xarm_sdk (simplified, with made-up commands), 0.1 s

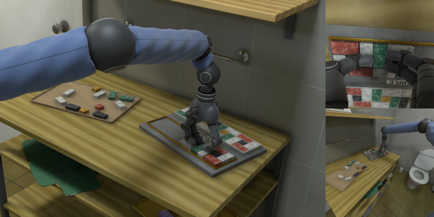R 905 -583 36, 0 1 -100, 17 99 1, 26, tips 0 -25 159, 15 23 161, -15 23 160. Base. Camera -149 -1284 793, 69 57 -44, 66 -75 5
arm.set_servo_cartesian([905.3, -582.5, 36.3, 179.7, -0.1, 170.3])
arm.set_gripper_position(144)
arm.move_thumb(0.0, -25.2, 158.7)
arm.move_index(15.2, 23.2, 160.6)
arm.move_middle(-15.2, 22.8, 159.9)
base.move(0.0, 0.0, 0.0)

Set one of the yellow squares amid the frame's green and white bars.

arm.set_servo_cartesian([905.7, -581.7, 42.2, 179.7, -0.1, 170.3])
arm.set_gripper_position(143)
arm.move_thumb(0.0, -25.3, 158.6)
arm.move_index(15.2, 22.8, 160.5)
arm.move_middle(-15.2, 22.9, 159.8)
